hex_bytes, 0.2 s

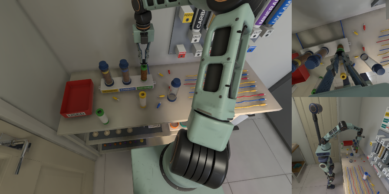R -12 517 594, 0 100 -1, 99 0 13, 14. Base. Head -8 57. Camera 742, 0 84 55, 100 0 0

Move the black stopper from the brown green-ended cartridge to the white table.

6BA87D7C1800800800FF6800800800800800
